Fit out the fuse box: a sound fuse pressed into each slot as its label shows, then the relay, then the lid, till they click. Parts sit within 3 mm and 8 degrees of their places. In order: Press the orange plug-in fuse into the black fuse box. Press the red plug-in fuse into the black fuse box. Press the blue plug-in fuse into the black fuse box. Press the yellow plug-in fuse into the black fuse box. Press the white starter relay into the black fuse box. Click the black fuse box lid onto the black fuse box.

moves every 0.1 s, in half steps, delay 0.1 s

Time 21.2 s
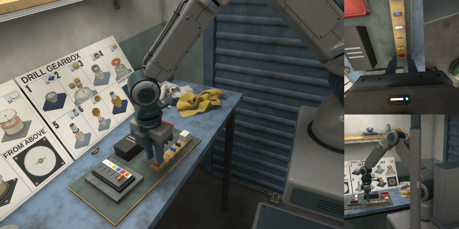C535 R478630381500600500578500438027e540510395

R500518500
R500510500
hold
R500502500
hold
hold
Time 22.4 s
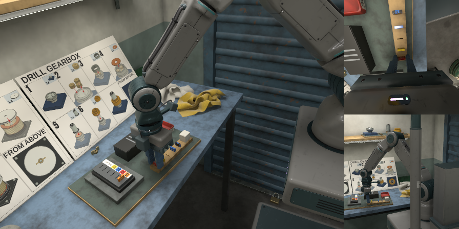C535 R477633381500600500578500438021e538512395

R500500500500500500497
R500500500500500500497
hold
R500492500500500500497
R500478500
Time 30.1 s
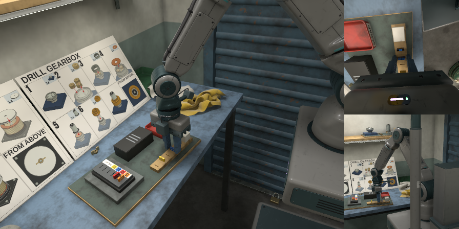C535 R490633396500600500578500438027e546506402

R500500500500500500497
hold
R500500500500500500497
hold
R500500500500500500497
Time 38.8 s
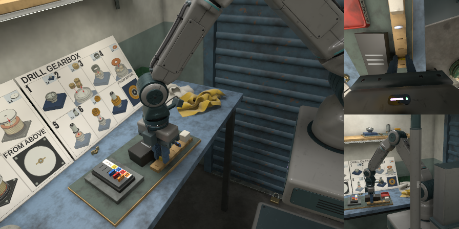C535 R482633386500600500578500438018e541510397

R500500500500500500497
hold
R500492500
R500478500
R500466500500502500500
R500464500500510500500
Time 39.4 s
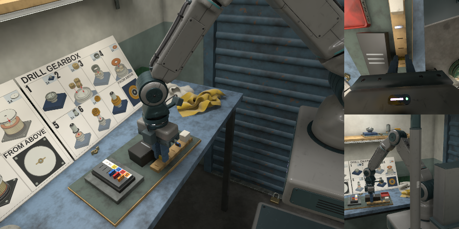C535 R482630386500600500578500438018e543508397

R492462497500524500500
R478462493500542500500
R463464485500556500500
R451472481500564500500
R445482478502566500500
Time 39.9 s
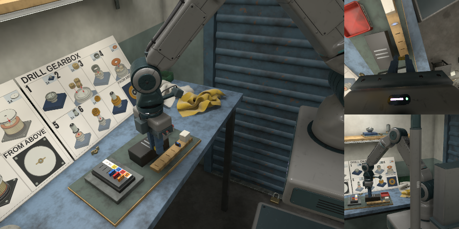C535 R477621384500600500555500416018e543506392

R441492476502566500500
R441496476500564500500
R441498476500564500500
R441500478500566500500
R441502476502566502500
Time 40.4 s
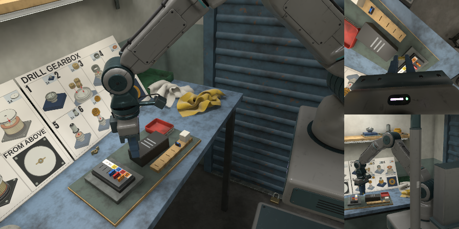C535 R462619378501600500501500400018e535514384

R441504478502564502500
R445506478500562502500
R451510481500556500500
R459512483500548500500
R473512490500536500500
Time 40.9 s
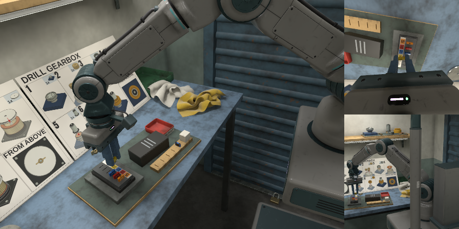C535 R449621373500600500450500413018e527525377

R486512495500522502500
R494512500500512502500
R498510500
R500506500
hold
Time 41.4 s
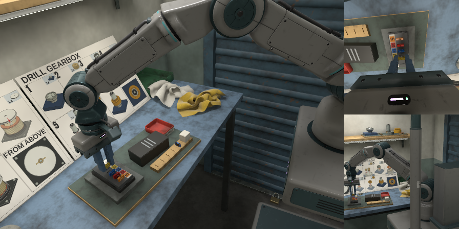C535 R446623372500600500438500422018e526528376

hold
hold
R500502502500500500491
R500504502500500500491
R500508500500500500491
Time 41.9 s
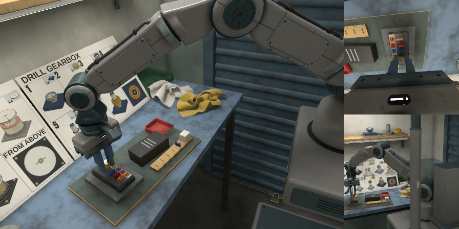C535 R446624372500600500438500422018e526528376

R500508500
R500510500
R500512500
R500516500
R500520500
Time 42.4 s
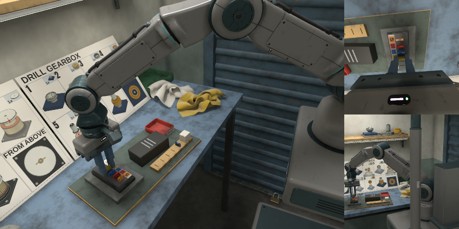C535 R446626372500600500438500422018e525529376

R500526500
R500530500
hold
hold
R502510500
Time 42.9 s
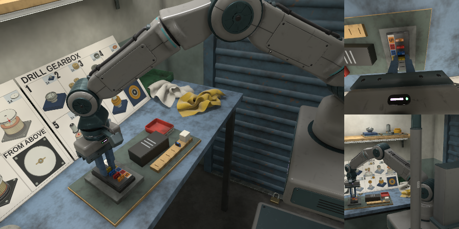C535 R446627372499600500438499422018e524529376

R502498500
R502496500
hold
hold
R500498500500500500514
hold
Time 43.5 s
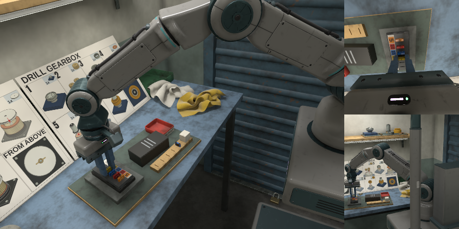C535 R446627372500600500438500422018e525529376

R500500500
R500498500
R502486500500498500500
R506472504500494500500
R523466516500478500500
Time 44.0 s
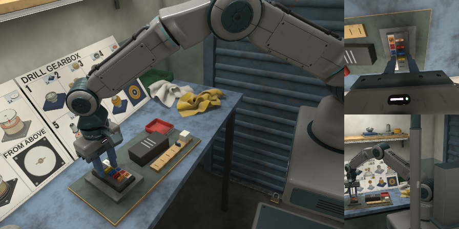C535 R446625372499600500438500421032e526527376

R542470531500460500500
R567480547500444500500
R582488556500434498500
R590496560500428498500
R590498560500428500500
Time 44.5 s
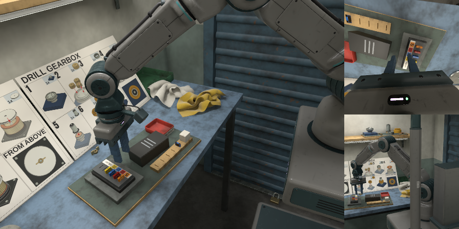C535 R460620382500600500476500403032e536513386

R590500560498428500500
R590500560498428498500
R590500562500428498500
R588500560500430498500
R586502558500432500500
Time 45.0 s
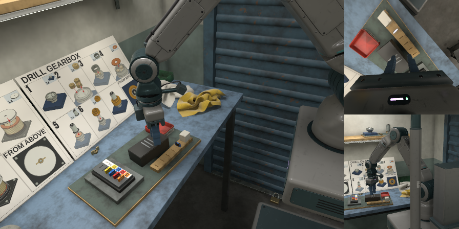C535 R482620397499600500538500407032e550502398

R580506556500434500500
R567512545500444500500
R550520533500456498500
R529534518500474498500
R511544509500488498500
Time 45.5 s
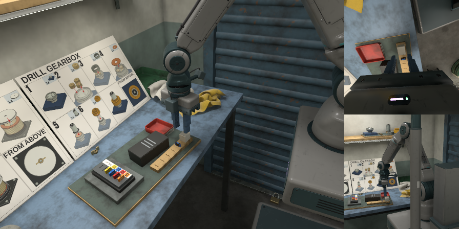C535 R498622408499600500575501433032e558498405

R502540502
R500530500
R500518500
R500510500500500500500
R500504500
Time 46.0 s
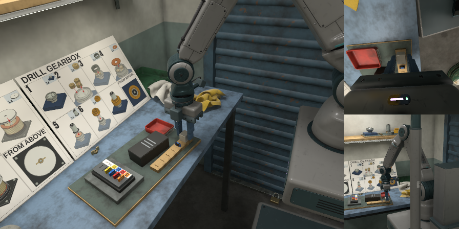C535 R500631409500600500578500438032e553502407

hold
hold
R498500502500500500497
hold
R498500502500500500497
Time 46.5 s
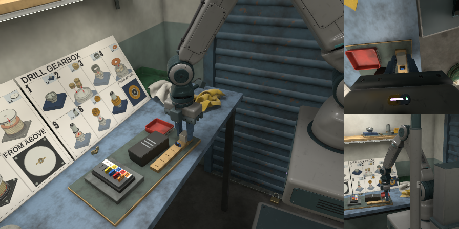C535 R500631409500600500578500438029e553502407

R500498500
R500486500500500500497
R500470500500502500500
R494452498500512500497
R485446491500524500500
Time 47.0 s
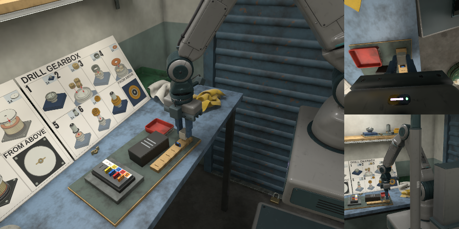C535 R499626409500600500576500435023e556500407

R459450477500540500500
R436462464500552500500
R419478454500560500500
R413490450500564500500
R411498450502564500500
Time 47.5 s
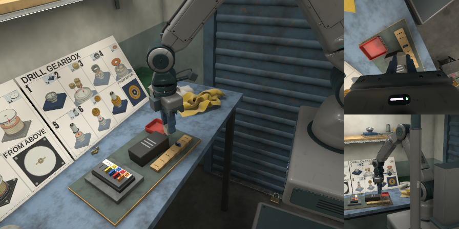C535 R484618400500600500541500409023e551502399

R409498452502564500500
R411500452500564500500
R411500452500564502500
R411500450500562502500
R411500448502562502500
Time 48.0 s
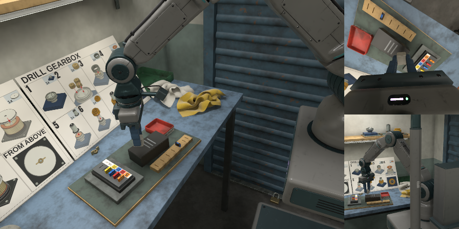C535 R464618389500600500492500400023e539510391

R415502452502562500500
R419506454500558500500
R432510461500550502500
R448512470500540502500
R467514482500526502500
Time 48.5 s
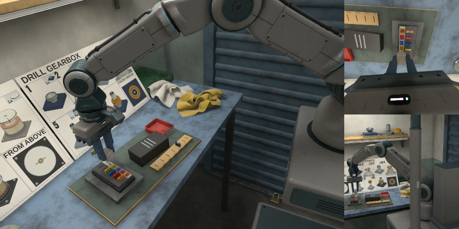C535 R444619378500600500446500416023e526526381

R482514493500516500500
R494512500
R498508500
hold
hold
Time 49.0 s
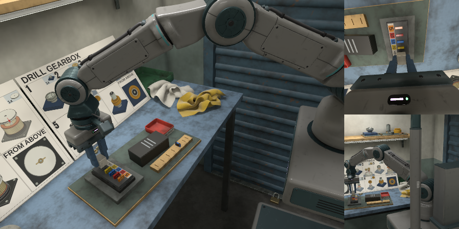C535 R441622376500600500438500422023e523532378

R502500500500500502500
hold
hold
hold
R500502502500500500490
R500504502500500500490
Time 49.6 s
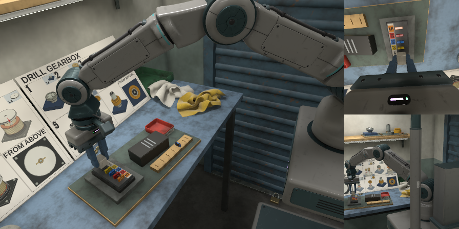C535 R441622376500600500438500422023e523531378

R500506500500500500490
R500506500
R500510500
R500512500
R500516502
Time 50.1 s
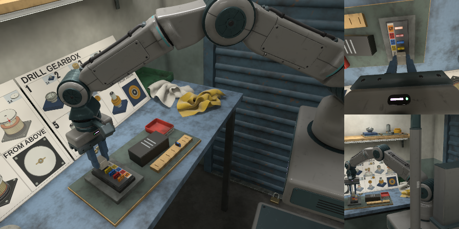C535 R441624376500600500438500422023e523532378

R500520502
R500526502
R500530500
hold
R500524500
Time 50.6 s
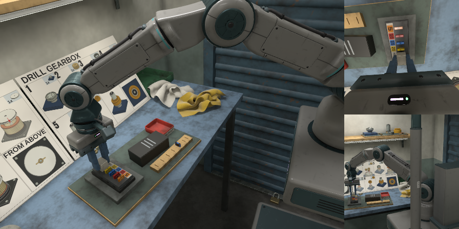C535 R441625376499600500438499422023e522533378

hold
hold
R500510502
R500498502
R500496502
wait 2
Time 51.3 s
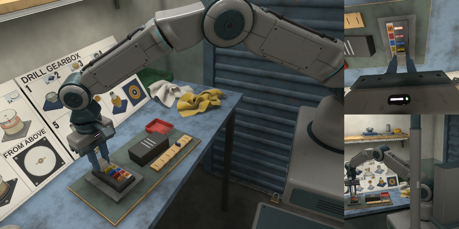C535 R441625376500600500438500422023e522533378

R500498500500500500540
R500500500500500500540
R500500500500500500540
R500500500500500500517
R500486500
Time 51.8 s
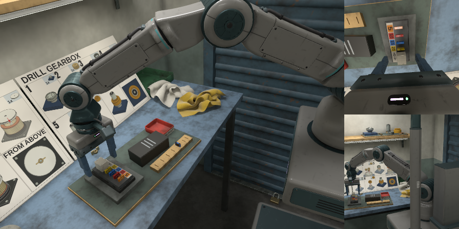C535 R441625376500600500438500422080e522533379

R502472500500498500500
R504466502500490500500
R512470507500480500500
R527476520500462500500
R542480531500444500500
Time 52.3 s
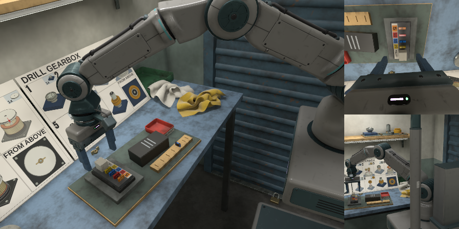C535 R442619377499600500445500416080e524530379

R553486540500432498500
R557494542500430498500
R557498542500430500500
R557498540500428500500
R557500540498428500500
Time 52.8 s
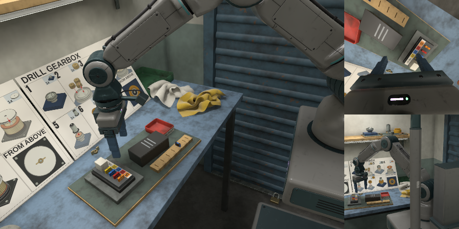C535 R457616388499600500507500400080e534515390

R557504540498428498500
R555508542500432498500
R552512538500434500500
R542520529500444500500
R531524522500454500500
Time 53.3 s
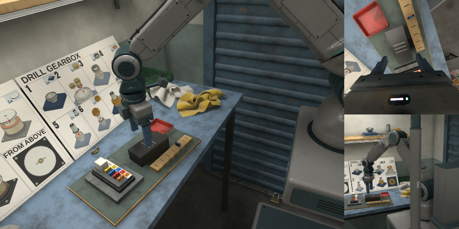C535 R470619397499600500561500420080e542509400

R517524511500468498500
R508518505500482498500
R500508500500492500500
R500502500
hold
